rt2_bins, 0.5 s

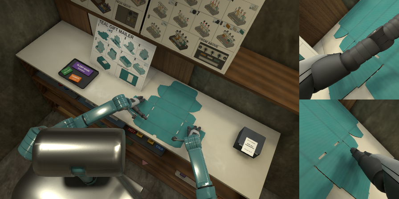R 537 -184 800, -10 0 -100, 100 1 -10, 30, tips 56 104 75, 27 143 97, 4 154 101. L 528 178 799, -10 0 -100, -100 -1 10, 96, tips 122 0 32, 27 -144 97, 4 -155 101. Base. Camera 17 -193 1945, 47 25 -85, 53 -84 5

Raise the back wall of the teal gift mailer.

0 75 127 128 128 127 126 176 128 128 128 128 128 128 128 128 128 80 128 128 128 127 126 0 128 128 128 128 127 127 128 130 130 128 128 128
